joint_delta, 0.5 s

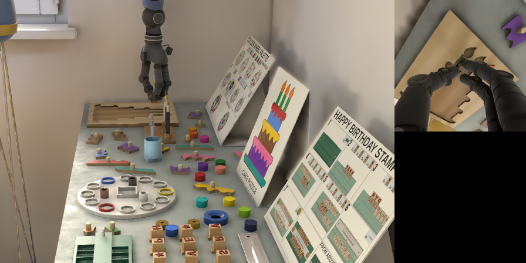R joints 94 0 -126 93 -54 1 -105, 669 136 69, 0 0 -100, 30 -95 0, 3, tips 0 -13 176, 15 14 178, -15 10 177. Torso joints 823. Camera -174 -1880 648, 43 85 -31, 90 -44 2

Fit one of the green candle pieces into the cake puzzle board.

R488479492487479483539497t500501500i500498500m500500500
